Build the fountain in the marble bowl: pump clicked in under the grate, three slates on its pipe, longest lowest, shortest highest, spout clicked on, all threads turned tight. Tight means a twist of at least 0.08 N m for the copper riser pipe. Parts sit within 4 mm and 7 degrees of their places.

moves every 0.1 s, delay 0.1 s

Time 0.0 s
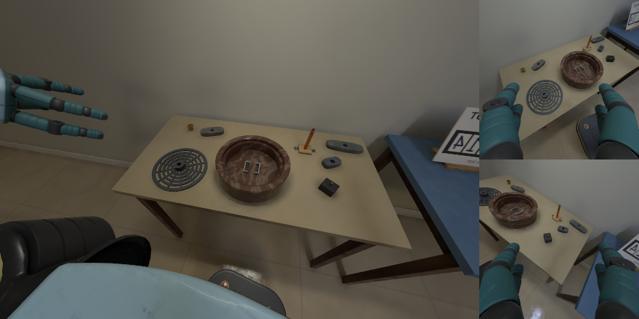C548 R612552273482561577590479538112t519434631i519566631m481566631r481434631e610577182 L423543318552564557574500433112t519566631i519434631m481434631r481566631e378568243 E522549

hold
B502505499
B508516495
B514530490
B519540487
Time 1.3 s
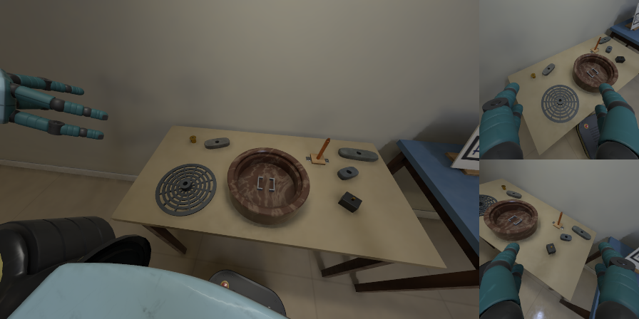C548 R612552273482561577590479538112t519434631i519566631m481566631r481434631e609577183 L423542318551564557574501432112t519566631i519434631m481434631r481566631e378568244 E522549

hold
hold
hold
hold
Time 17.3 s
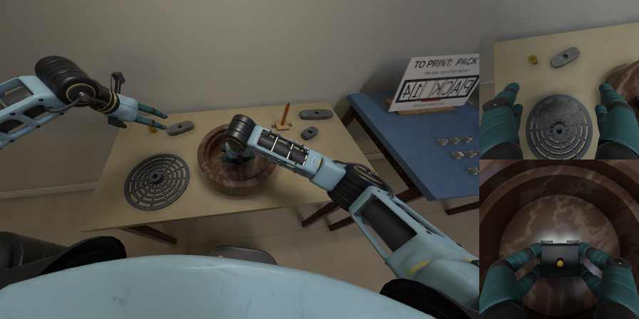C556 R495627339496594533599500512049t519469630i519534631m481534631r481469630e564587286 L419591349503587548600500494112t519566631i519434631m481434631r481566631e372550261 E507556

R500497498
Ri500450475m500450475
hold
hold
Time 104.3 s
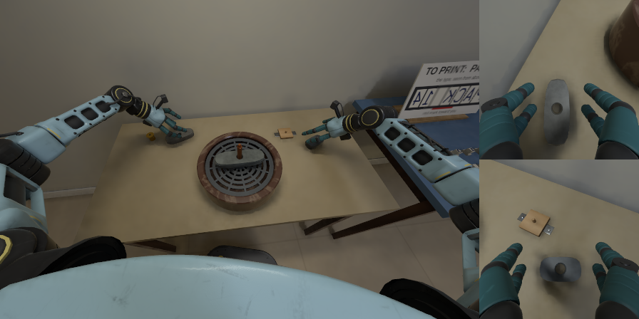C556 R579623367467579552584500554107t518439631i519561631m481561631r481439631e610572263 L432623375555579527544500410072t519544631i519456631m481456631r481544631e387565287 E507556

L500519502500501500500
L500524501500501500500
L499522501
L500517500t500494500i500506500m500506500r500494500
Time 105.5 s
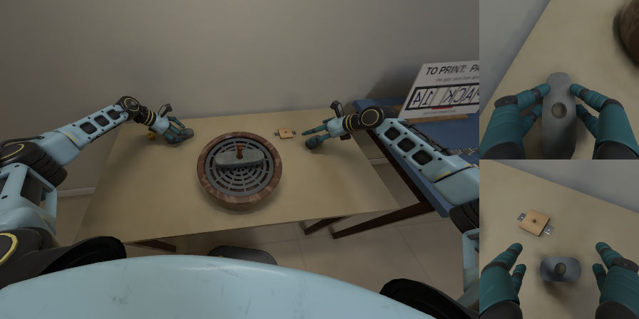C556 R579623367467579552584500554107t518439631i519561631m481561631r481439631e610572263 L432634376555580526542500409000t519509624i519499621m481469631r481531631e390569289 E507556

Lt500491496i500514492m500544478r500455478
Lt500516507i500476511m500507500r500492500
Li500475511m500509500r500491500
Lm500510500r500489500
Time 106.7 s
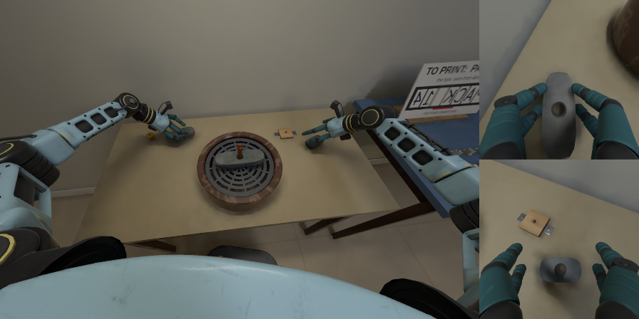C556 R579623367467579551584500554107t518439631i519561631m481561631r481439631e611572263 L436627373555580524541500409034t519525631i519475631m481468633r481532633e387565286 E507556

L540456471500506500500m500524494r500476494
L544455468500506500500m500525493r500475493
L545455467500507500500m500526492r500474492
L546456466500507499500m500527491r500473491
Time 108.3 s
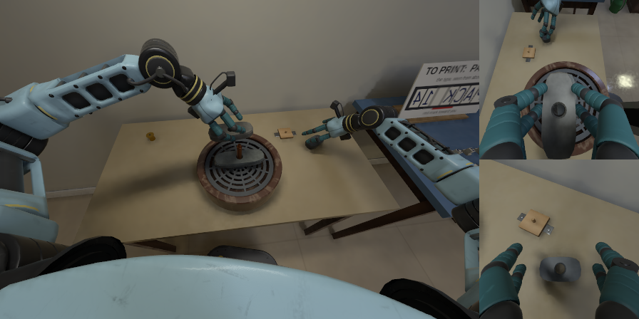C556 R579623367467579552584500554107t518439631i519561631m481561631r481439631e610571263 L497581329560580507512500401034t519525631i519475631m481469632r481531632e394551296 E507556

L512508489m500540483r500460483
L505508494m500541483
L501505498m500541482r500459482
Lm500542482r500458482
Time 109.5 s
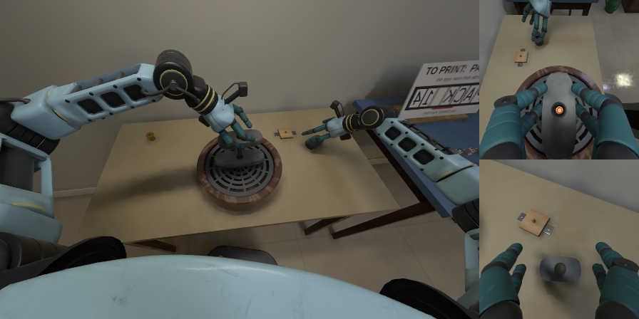C556 R579623367467579552584500554107t518439631i519561631m481561631r481439631e611571263 L501584327561579506510500401034t519525631i519475631m481469632r481531632e396553298 E507556

L498512497
L498515498
L499517499
L499520499
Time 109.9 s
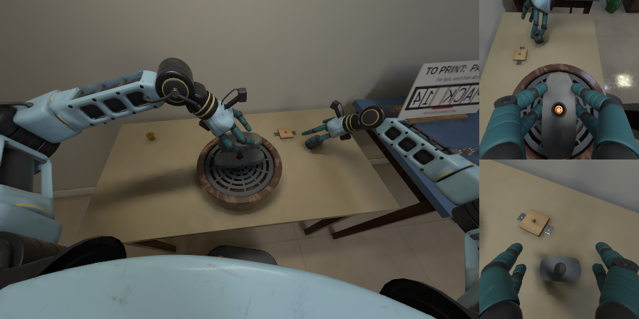C556 R579623367467579552584500554107t518439631i519561631m481561631r481439631e611571263 L500588326561579507511500401034t519525631i519475631m481469632r481531632e395555297 E507556

L499524499
L499528498500500501500
L499525498
L499520498
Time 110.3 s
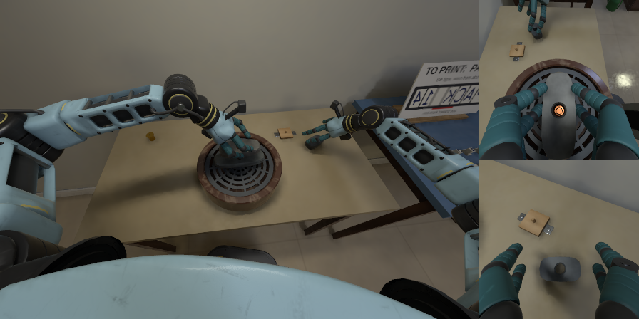C556 R579623367467579552584500554107t518439631i519561631m481561631r481439631e611571263 L500597326560579506511500401034t519525631i519475631m481469632r481531632e395558296 E507556

L499514498
L499509499
hold
hold
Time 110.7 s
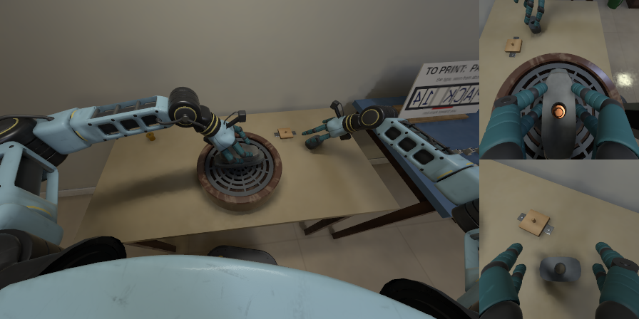C556 R579623367467579552584500554107t518439631i519561631m481561631r481439631e611571263 L500602326560580507511500401034t519525631i519475631m481469632r481531632e395560296 E507556

L499500499
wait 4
L499501499
hold
hold
hold
Lt500513500i500486500m500532488r500468488
L498502499t500519500i500481500m500526491r500474491
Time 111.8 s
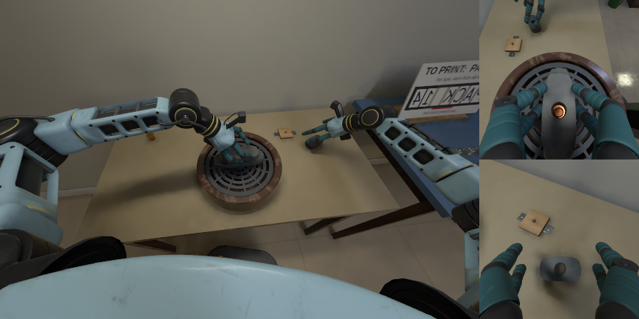C556 R579623367467579552584500554107t518439631i519561631m481561631r481439631e610571263 L500602326560580507511500401035t519526631i519475631m481469632r481531632e395560296 E507556

Lm500524492r500476492
Lm500522493r500478493
Lt500502500m500520494r500480494
Lm500518495r500482495
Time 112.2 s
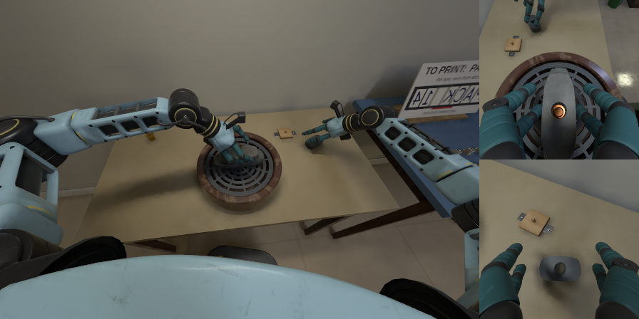C556 R579623367467579552584500554107t518439631i519561631m481561631r481439631e610571263 L500603326560580507511500401071t519543631i519457631m481468631r481532631e395560296 E507556

Lm500516495r500485495
Lm500514496r500487496
Lm500512497r500489497
L499500499m500509498r500491498
Lm500507499r500493499
Lm500505499r500495500
Lm500503500r500497500
Lm500501500r500499501
Lm500499501r500500501
Lm500497501r500502501
Lm500496501r500504501
Lm500493500r500506500
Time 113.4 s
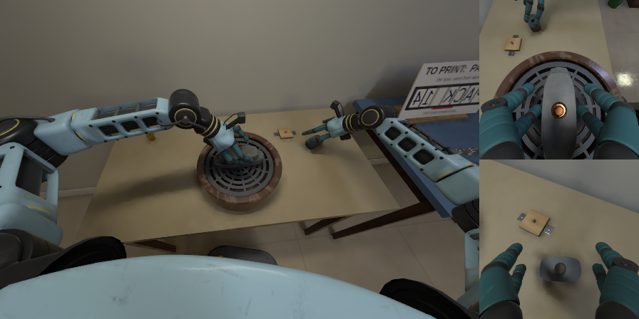C556 R579623367467579552584500554107t518439631i519561631m481561631r481439631e611571263 L500603326560580507511500401071t519543631i519457631m481464631r481536632e395560296 E507556

Lm500492500r500508500
R500503499 L500496499
R500508500500500501500 L500490499
R501515500 L500483499
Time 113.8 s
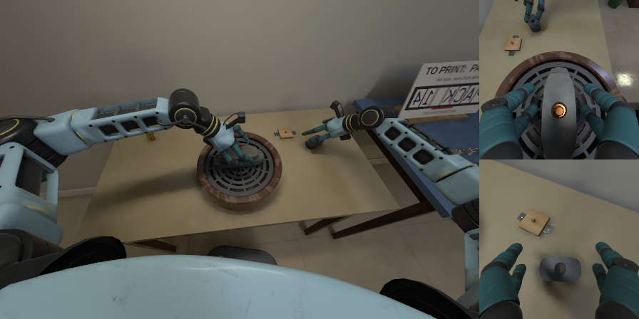C556 R579624367467579551584500554107t518439631i519561631m481561631r481439631e610572263 L500602326560580507511500401071t519543631i519457631m481458631r481542631e395559296 E507556

R501522500 L499477499
R501523499 L492472502500496501500e497486499
R500519499t500501500i500499500m500499500r500501500 L483468506500491503500e491481495
R499512499t500512500i500488500m500488500r500512500 L471472510499486505500
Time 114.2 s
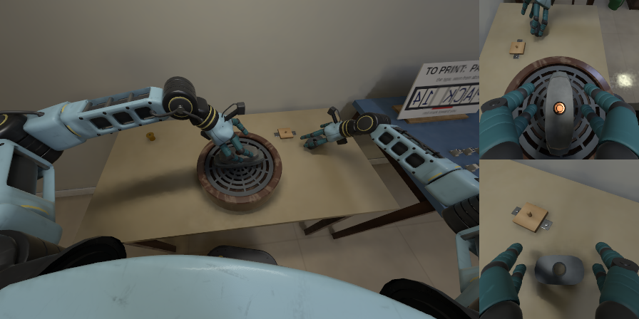C556 R579632367466579551584501555105t518440631i519561631m481560631r481440631e609575264 L497592328558581510517500402071t519543631i519457631m481457631r481543631e393555296 E507556

R499507499 L463481513498482506500t500499500i500501500m500501500
Rt500511500i500489500m500489500r500511500 L457491515497479507500t500488500i500512500m500512500r500489500
Rt500502500 L455499516497477508500
Rt500509501i500486501m500485501r500514501 L454504517497476509500t500499500i500502500m500501500r500499500
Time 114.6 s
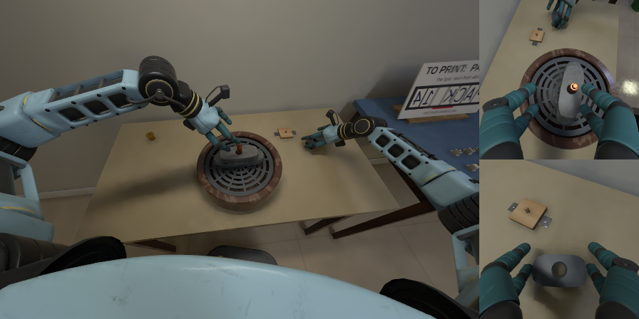C556 R579633367466579551584501554081t518451631i519549631m481550631r481450631e608575264 L485589333549585519537499407054t519534631i519464631m481465631r481536632e388551290 E507556

Rt500522499i500466497m500465497r500535497 L454508517496476509500t500490498i500517497m500517497r500484497
Rt500535494i500450487m500446487r500553487 L454511517496476508500t500499500i500502500m500502500r500498500
Rt500529493i500456484m500444484r500556484 L453513518495476508500t500485497i500520495m500521495r500479495
Rt500483500i500524501m500495499r500505499 L453515518495477507500t500501501i500497501m500496501r500503501
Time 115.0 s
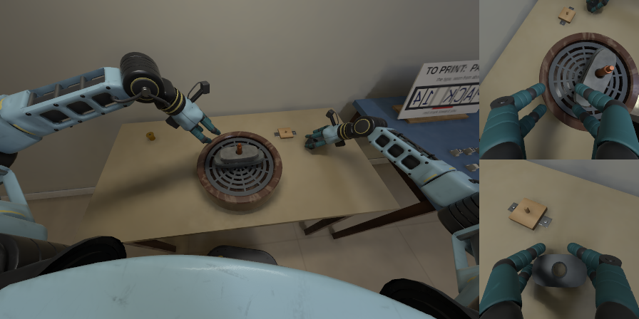C556 R579633367466579552584500554000t518485627i519501622m481548632r481453632e609575264 L467592340533590527564500423032t519525630i519477629m481478629r481523630e384551286 E507556

Rt500473504m500494499r500505499 L453516518494477507500i500495501r500504501
Ri500538507m500493499r500507499 L454517517494477507500
Rm500491500r500509499 L454518517493476506500
Rm500490500r500510500 L454519517493476506500r500502500e498498498
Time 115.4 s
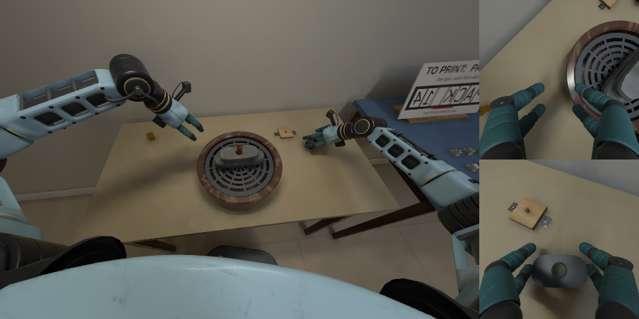C556 R579633367466579551584501554068t518457631i519541631m481549630r481451630e608575264 L453598345521594527580499440044t519530631i519470631m481470631r481530631e382551282 E507556

Rm500488500r500511500 L454520518493476505500e499500498
Rm500487500r500512500 L453520518493476505500
Rm500487500r500513500 L453521517492477504500
Rm500486500r500514500 L453522517492477504500
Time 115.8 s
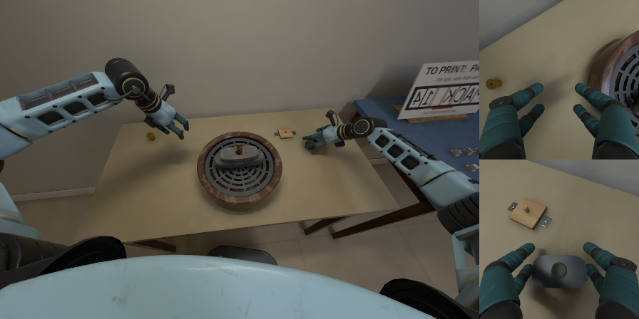C556 R579634367466579552584500554070t518457631i519543631m481549630r481451630e608576264 L438605352510597523593499464045t519531631i519469631m481469631r481531631e381552282 E507556

Rm500485500r500515500 L454522518492477503500
Rm500484500 L454523518492476502500
Rm500483500r500516500 L454523518492476502500
Rm500482500r500517500 L453524518492477501500
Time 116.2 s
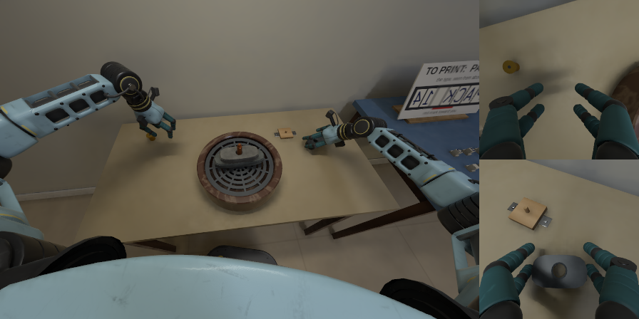C556 R579634367466579552584500554070t518457631i519543631m481549630r481451630e608575264 L422613358502599514600499491045t519531631i519469631m481469631r481531631e383554283 E507556

Rm500481500r500518500 L453525518492477501500
Rm500480500r500519500 L454525517493477500500
Rm500479500r500520500 L457525516493478500500
Rm500478500r500521500 L464522513494482500500
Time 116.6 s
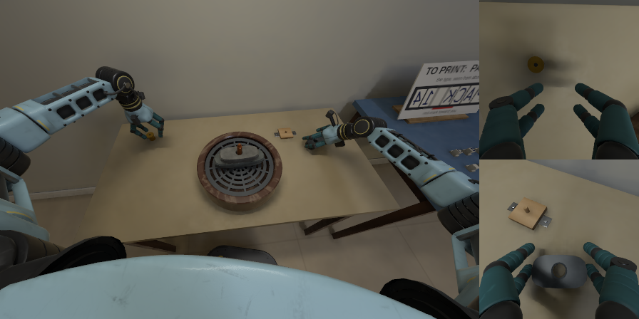C556 R579634367466579552584500554070t518457631i519543631m481548630r481452630e609575264 L407621364500600504598499518045t519531631i519469631m481469631r481531631e386556288 E507556

Rm500477500r500522500 L473517510496487500500
Rm500476500r500523500 L483512506498491500500
R500499499500499500500m500476499r500524500 L491507503
Rm500475499r500525500 L496504501
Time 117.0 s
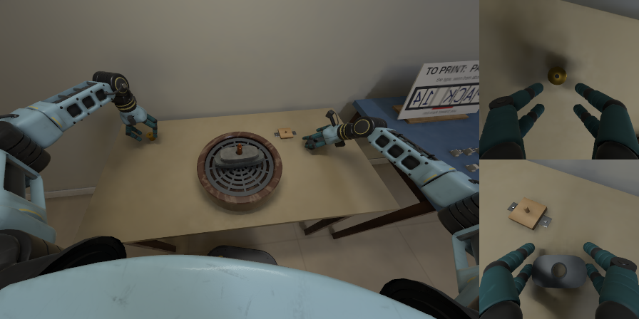C556 R579634367466579551584500555070t518457631i519543631m481548631r481452631e609575264 L399626367500600500595500530045t519531631i519469631m481469631r481531631e390558292 E507556

Rm500474499r500526499
Rm500473498r500527499
Rm500472498r500528498
hold
Rm500471498r500529498 L500499499
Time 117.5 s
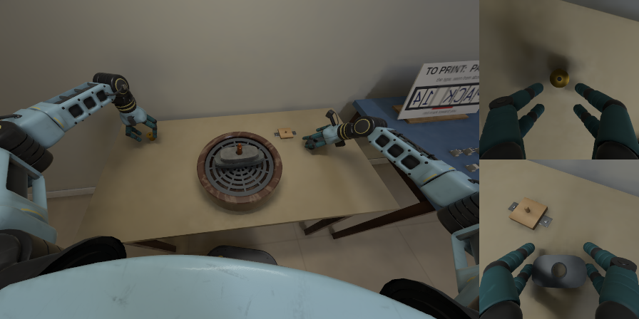C556 R579634367466579551583500555070t518457631i519543631m481548631r481452631e608575264 L399627368500600500595500530045t519531631i519469631m481469631r481531631e390559292 E507556

Rm500470497r500530497
Rm500469497r500531497
Rr500532497
Rm500468496r500532496 L501498499
Rm500467496r500533496
Rm500466496r500534496
Rm500466495r500535495
Rm500465495
Rm500464495r500536495
R500498498m500463494r500537494
R499495498r500538494
R497489497500501500500m500462494
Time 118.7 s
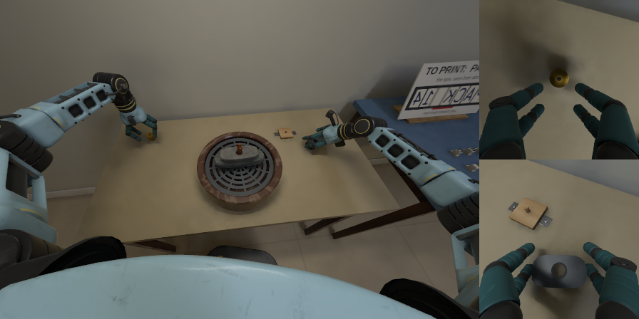C556 R579633367466579551583500555070t518457631i519543631m481548631r481452631e609575264 L399626368500600500595500530045t519531631i519469631m481469631r481531631e390559292 E507556

R489480494500502500500m500461493r500539493
R479473489500504500500r500540493
R468467484500505500500m500460493
R460462481500506500500
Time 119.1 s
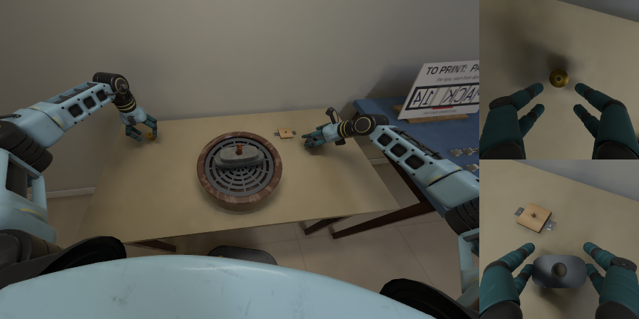C556 R575627365468579552585500552070t518457631i519543631m481548631r481452631e611573262 L399626368500600500595500530045t519531631i519469631m481469631r481531631e390559292 E507556

R454460478500507500500m500459493r500541493
R451459477500508500500m500459492r500541492
R450460476500508501500m500458492r500542492
R450460475500508501500
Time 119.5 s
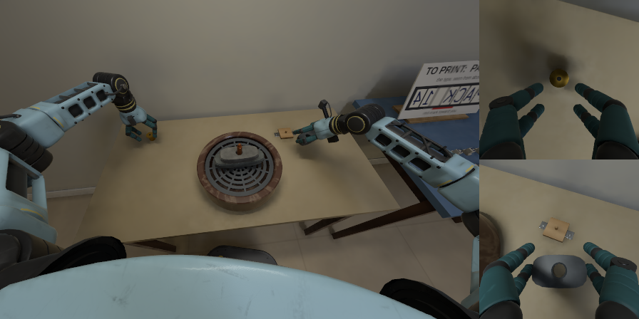C556 R560614358473579555589500545070t518457631i519543631m481548631r481452631e613569261 L399626368500600500595500530045t519531631i519469631m481469631r481531631e390559292 E507556

R449460475500508501500e492493516
R449461475500508500500m500457492r500543492e488493521
R448462475500508500500e483494526
R448463475500508500500m500456492r500544492e478496530
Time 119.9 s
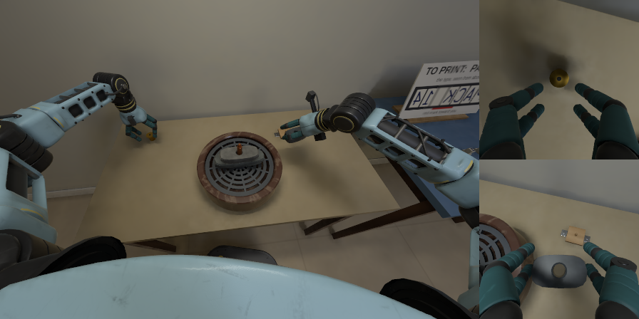C556 R543602350478579557593500536071t518457631i519543631m481548631r481452631e610568267 L399627368500600500595500530045t519531631i519469631m481469631r481531631e390559292 E507556

R447464475500508500500e473494534
R446465474500509500500m500456491r500544491
R446466474500509500500m500455491r500545491
R445468473500509500500
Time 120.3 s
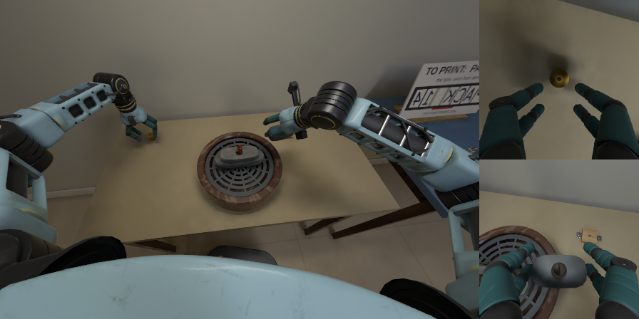C556 R526590342484579559596500526071t518457631i519543631m481547631r481452631e599565279 L399627368500600500595500530045t519531631i519469631m481469631r481531631e390559292 E507556

R444471473500509500500
R445476473500509500500e444486534
R450485475500508500500e447487527
R458494478500506500500e455491519
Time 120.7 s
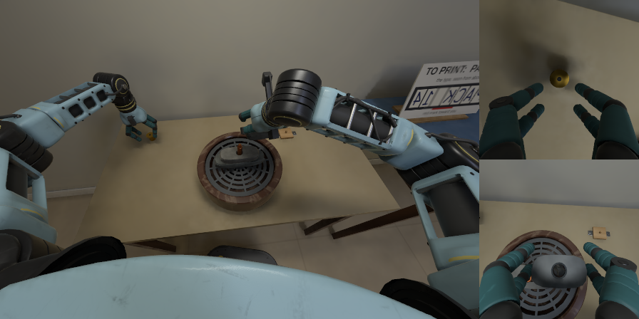C556 R507581334490579561599500516071t518457631i519543631m481547631r481452631e582561291 L399627368500600500595500530045t519531631i519469631m481469631r481531631e391559292 E507556

R472503484500504501500
R484508490500502501500
R494509495
R498507497
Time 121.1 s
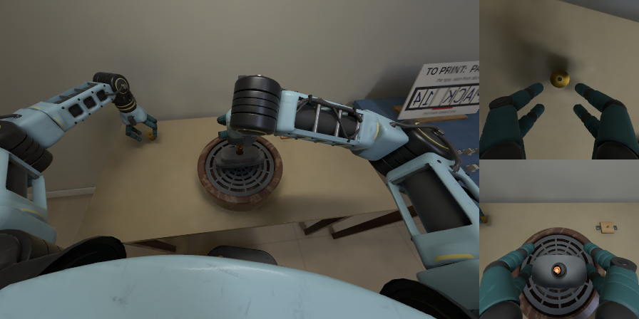C556 R497583329493579561599500511071t518457631i519543631m481547631r481452631e574561293 L399627368500600500595500530045t519531631i519469631m481469631r481531631e391559292 E507556

hold
R500501498500500500500
hold
R501499499
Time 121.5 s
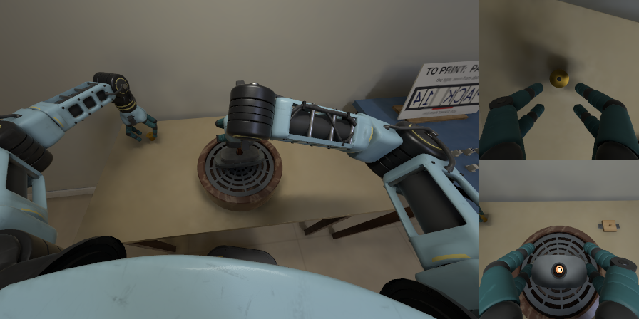C556 R497584329493579561599500511071t518457631i519543631m481547631r481452631e574562293 L399627368500600500595500530045t519531631i519469631m481469631r481531631e391559292 E507556

hold
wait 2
R501504499500498500500
R501509499500496500500
R501513499500496500500
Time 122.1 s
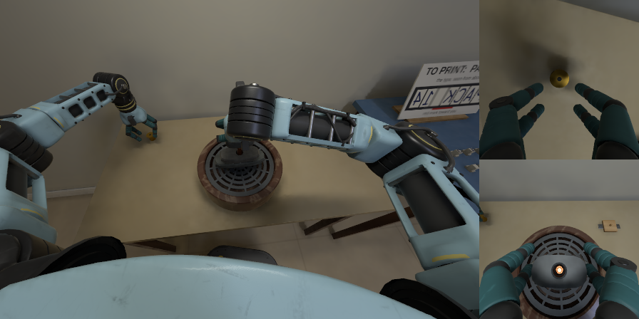C556 R497586330492579561599500513071t518457631i519543631m481547631r481452631e575563293 L399627368500600500595500530045t519531631i519469631m481469631r481531631e391559292 E507556

R501515498
R501517498
R501518498
R501518499
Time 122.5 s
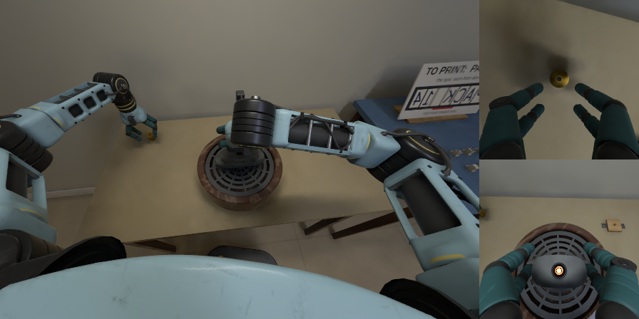C556 R497591329491579561599500515071t518457631i519543631m481547631r481452631e576566292 L399627368500600500595500530045t519531631i519469631m481469631r481531631e391559292 E507556

R501517499
R501513498
R501509498
R501504498e502498500
